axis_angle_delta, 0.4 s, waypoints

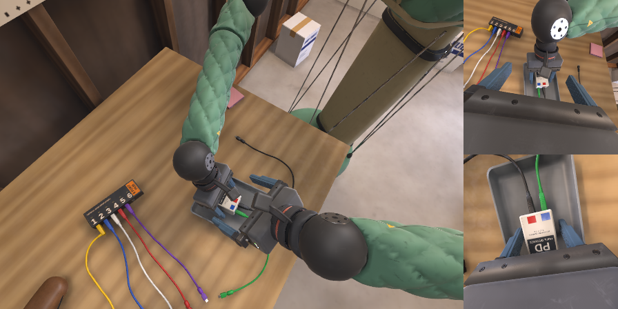R 771 329 20, -28 31 -91, 74 67 0, 70. L 775 378 203, 34 -66 -67, -89 -46 0, 110. Camera 865 488 696, -22 -38 -90, -92 38 6

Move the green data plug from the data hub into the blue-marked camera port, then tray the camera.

right position: 0.0 0.0 3.4
left position: 0.0 0.0 0.0
